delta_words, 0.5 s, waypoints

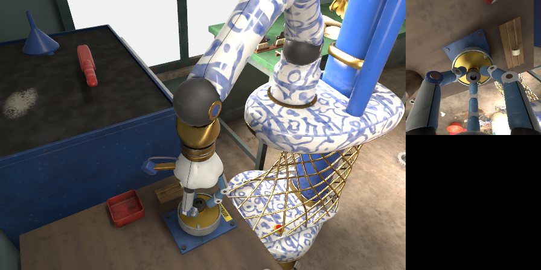R -9 493 372, 0 100 1, 42 -1 91, 29, tips 0 -23 146, 19 11 147, -20 12 147. Camera 1366, 0 64 77, 100 0 0

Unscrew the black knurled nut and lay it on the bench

R right 0 cw 1 close 20t500508497i491494496m510494496
